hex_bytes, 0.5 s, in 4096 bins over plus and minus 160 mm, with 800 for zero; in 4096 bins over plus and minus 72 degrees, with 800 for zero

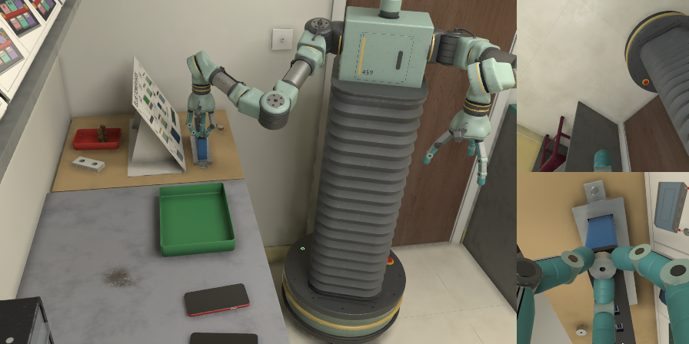R -164 814 1490, -2 100 0, -85 -2 52, 16, tips 0 -16 147, 14 8 147, -13 9 147. L 545 670 1101, 0 100 0, -98 0 17, 142, tips 0 82 147, 71 -41 147, -71 -41 147. Base. Camera 929, 2 54 84, 100 -3 0

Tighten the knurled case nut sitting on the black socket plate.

8058028037FE7F7D50FE1800800800800800800800800800800800800800800800000800800800800800800800800800800800800
